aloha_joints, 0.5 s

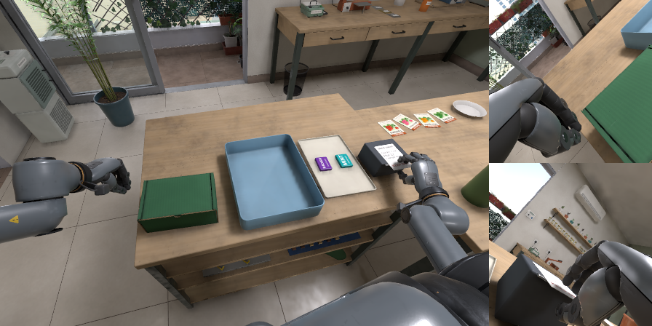R joints -28 33 22 87 40 12 2, 396 -699 858, 67 -36 -64, 56 -31 77, 24, tips 17 26 123, 25 67 125, 6 66 125, -14 68 121. L joints 89 74 -118 117 30 -24 82, 575 158 928, 3 -6 -100, -92 40 -5, 0, tips 17 -40 123, 24 -51 124, 6 -50 124, -13 -51 121. Torso joints 685. Base. Head -21 49. Camera 124 -28 1437, 62 -23 -75, -35 -94 0
[1.560, 1.290, -2.063, 2.041, 0.532, -0.421, 1.429, 0.00, 0.017, -0.040, 0.123, 0.024, -0.051, 0.124, 0.006, -0.050, 0.124, -0.013, -0.051, 0.121, -0.492, 0.578, 0.377, 1.523, 0.694, 0.214, 0.043, 0.25, 0.017, 0.026, 0.123, 0.025, 0.067, 0.125, 0.006, 0.066, 0.125, -0.014, 0.068, 0.121, 0.685, 0.000, 0.000, 0.000, -0.358, 0.850]

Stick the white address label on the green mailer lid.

[1.561, 1.290, -2.063, 2.040, 0.533, -0.421, 1.429, 0.00, 0.017, -0.042, 0.123, 0.024, -0.049, 0.124, 0.006, -0.050, 0.125, -0.013, -0.051, 0.121, -0.492, 0.578, 0.377, 1.522, 0.694, 0.215, 0.044, 0.08, 0.017, 0.033, 0.123, 0.025, 0.058, 0.125, 0.006, 0.054, 0.125, -0.014, 0.060, 0.121, 0.685, 0.000, 0.000, 0.000, -0.356, 0.850]
